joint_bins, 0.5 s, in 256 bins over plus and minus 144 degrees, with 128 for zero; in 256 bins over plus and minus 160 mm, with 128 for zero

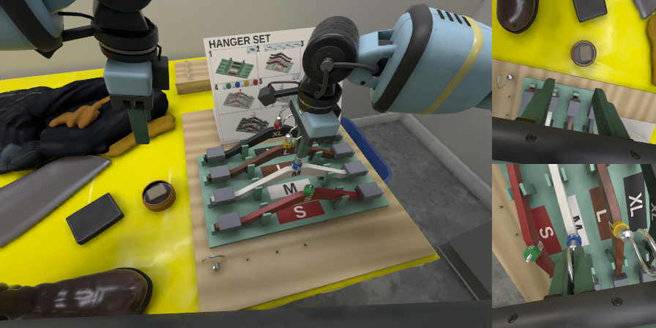R joints 122 33 -91 101 -86 90 -29, 504 -133 181, -1 0 -100, 99 12 -1, 4. L joints 140 30 -98 100 107 -103 -10, 479 160 285, -4 22 -98, 98 20 0, 48. Torso joints 388. Base. Head -2 52. Camera 196 -3 534, 61 -2 -79, -4 -100 0

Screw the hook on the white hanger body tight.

129 128 127 128 129 127 182 0 128 128 128 128 128 128 128 112 129 128 128 128 128 128
